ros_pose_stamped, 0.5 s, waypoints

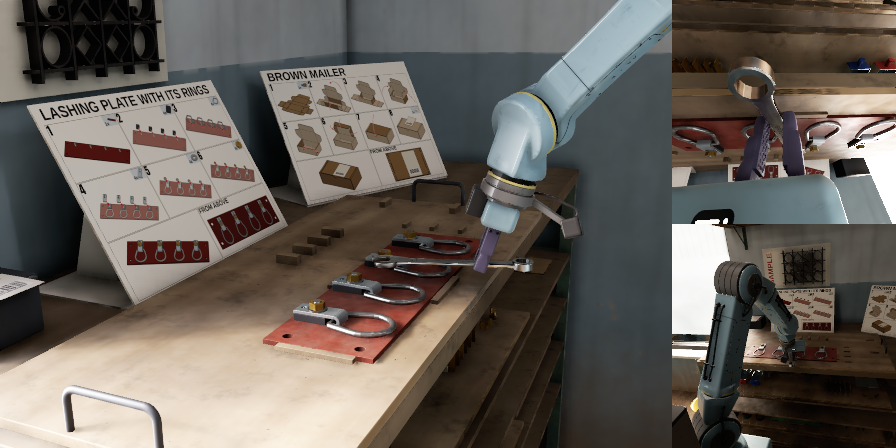R 483 -121 874, 28 7 -96, -26 97 0, 16. Base. Camera 256 816 1187, 41 -87 -26, -91 -42 -2
pose: {position: {x: 0.4827, y: -0.1213, z: 0.8739}, orientation: {x: -0.128, y: 0.981, z: 0.018, w: 0.146}}
gripper: {position: 0.0161}
base: {forward: 0.0000, left: 0.0000, turn_left: 0.000}

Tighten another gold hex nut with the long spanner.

pose: {position: {x: 0.4755, y: -0.0837, z: 0.8686}, orientation: {x: -0.100, y: 0.984, z: 0.010, w: 0.149}}
gripper: {position: 0.0000}
base: {forward: 0.0003, left: 0.0000, turn_left: -0.001}
